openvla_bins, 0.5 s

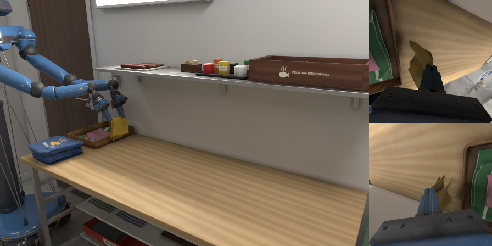R -472 -22 1880, 48 88 2, -70 37 61, 2. L -410 -47 1965, 32 93 -20, 69 -37 -62, 4. Base. Camera 724, -2 -95 -30

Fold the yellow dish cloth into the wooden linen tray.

128 133 130 127 129 128 1 127 133 130 128 128 126 16 128 128 128
